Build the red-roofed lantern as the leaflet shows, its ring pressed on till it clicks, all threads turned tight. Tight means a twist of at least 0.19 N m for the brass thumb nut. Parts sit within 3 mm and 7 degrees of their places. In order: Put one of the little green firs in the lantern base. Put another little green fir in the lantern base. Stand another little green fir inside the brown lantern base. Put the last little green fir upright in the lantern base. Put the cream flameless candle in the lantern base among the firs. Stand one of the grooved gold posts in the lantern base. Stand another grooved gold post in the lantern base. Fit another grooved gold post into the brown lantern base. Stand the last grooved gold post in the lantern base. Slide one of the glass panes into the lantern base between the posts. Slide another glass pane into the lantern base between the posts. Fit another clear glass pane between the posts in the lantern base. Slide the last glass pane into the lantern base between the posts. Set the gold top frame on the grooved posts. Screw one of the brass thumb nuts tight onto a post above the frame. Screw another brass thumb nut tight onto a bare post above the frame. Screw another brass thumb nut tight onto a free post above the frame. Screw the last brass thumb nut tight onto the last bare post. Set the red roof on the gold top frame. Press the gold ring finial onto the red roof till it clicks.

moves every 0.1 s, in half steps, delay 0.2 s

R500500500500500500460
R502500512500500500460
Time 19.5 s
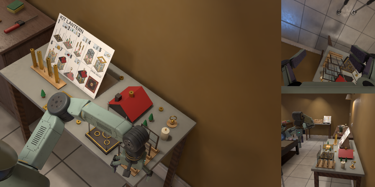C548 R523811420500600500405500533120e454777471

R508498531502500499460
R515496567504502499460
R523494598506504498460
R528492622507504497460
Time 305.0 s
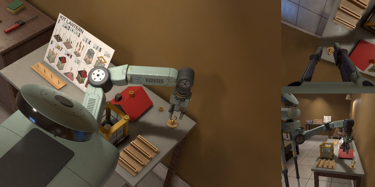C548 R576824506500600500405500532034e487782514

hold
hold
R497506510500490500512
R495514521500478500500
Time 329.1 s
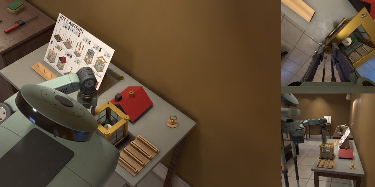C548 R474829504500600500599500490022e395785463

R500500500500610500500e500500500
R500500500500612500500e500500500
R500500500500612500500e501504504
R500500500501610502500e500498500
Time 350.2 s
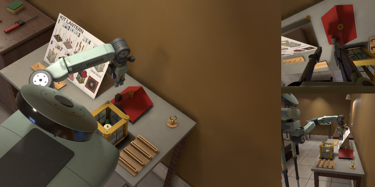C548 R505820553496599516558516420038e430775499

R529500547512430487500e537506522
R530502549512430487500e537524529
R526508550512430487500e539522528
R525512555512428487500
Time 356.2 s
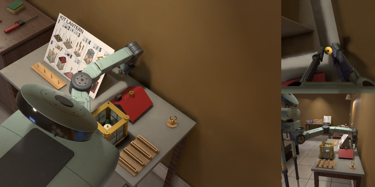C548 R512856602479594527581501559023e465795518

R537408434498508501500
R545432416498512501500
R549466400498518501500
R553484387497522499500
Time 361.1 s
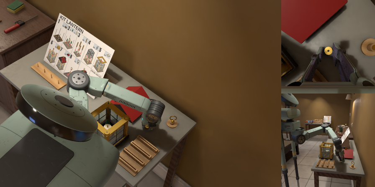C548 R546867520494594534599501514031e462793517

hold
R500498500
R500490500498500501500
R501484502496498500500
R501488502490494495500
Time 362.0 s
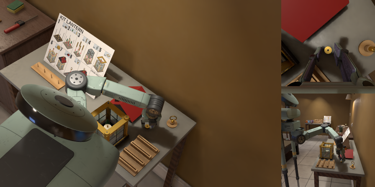C548 R546865521496597525598499519037e460793517

R501502502472484494500
R501502502477488496500
R500502500483492496500
hold
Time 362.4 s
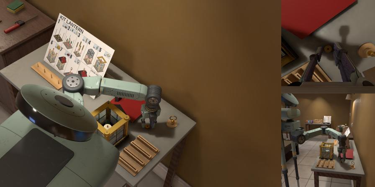C548 R546865521499600505595500530034e457799517

R500500500497498499500
hold
R500500500
hold
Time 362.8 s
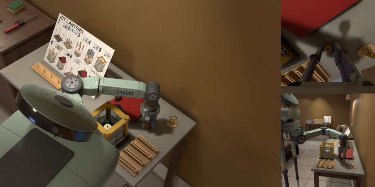C548 R546865521500600499595500532034e456801517

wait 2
R500508500
R500516500501500502500
R500520500
R500516500
R500510500
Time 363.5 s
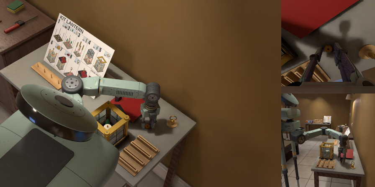C548 R546866521500600500595500532034e456801517

hold
R500500500
R500500500500500500485
hold
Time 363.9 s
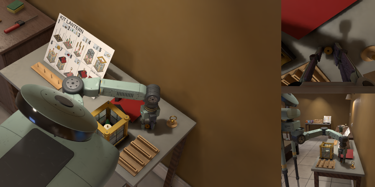C548 R546869521499600500595501532034e456802517

hold
hold
hold
hold
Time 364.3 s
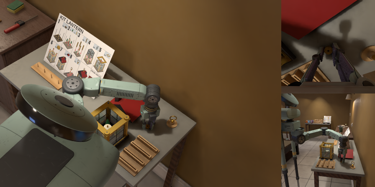C548 R546869521499600500595501532023e456802517

R498482501
R494460500500496500500
R479432502500486500500
R463414504500474500500
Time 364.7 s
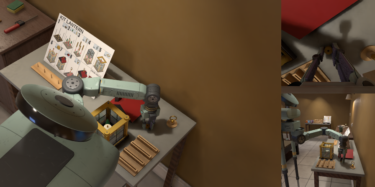C548 R546866521499600500595501533022e456802517

R448398505500464500500
R440392506500460500500
R438392507498458501500e447448469
R434392506498454501500e448450464
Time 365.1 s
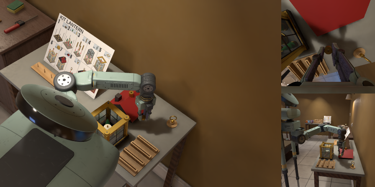C548 R538848522500600500586500551022e449793514

R426400507498450501500
R416410509499444503500
R407434510498438501500
R405460509498434501500
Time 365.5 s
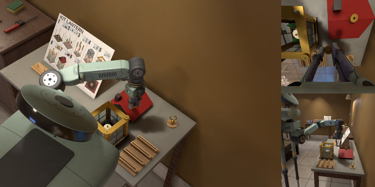C548 R524827523501600500565500576022e438782506

R407490510498436501500
R416506509501442502500e440498450
R432514507501454502500e453504460
R453516505500468500500
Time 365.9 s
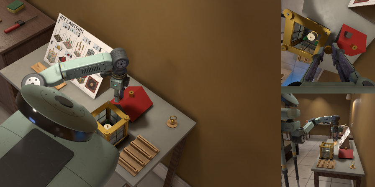C548 R504820525501600499525501597022e423775494

R475522503498482501500
R490524502
R498516501
hold
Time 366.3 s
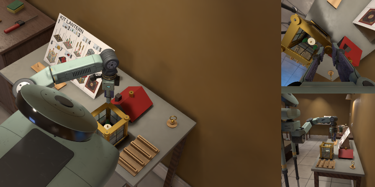C548 R496824526500600499504501600022e415777488

hold
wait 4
R500502500
R500506500
R500508500
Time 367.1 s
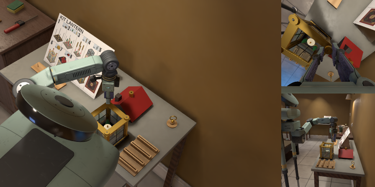C548 R496825526500600499505501600022e415777488

R500510500
R500510500
R500512500
R500510500
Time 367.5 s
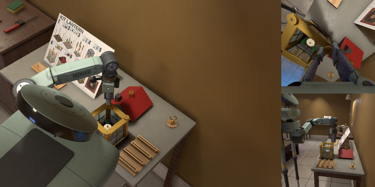C548 R496827526500600499505501600022e415778488

R500510500
R500508500
hold
R500500500
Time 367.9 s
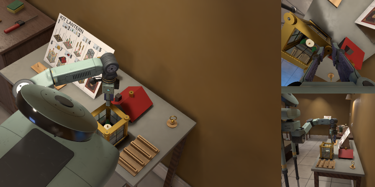C548 R496829526500600499505501600023e414779489

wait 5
R501500502500542500490
R500500500500586500500
R498500501500608500500
R499500503500608500500e498518507
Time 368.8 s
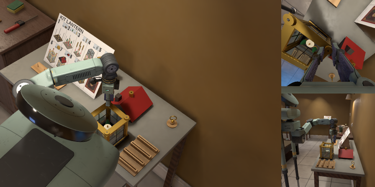C548 R496829526500600499515501599022e414780489

R499500503500610500500e500510504
R499500503500610500500e500500500
R501500502500610500500e500500500
R501500502500612500500e498504501
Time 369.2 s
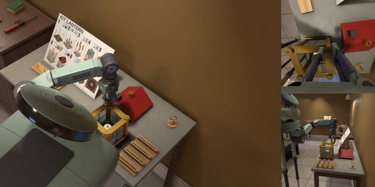C548 R496829526499600499579501561022e414785491

R501500502500610500500e499496498
R501500502500610500500
R501500502500610500500e499498498
R501500502500612500500e500500500
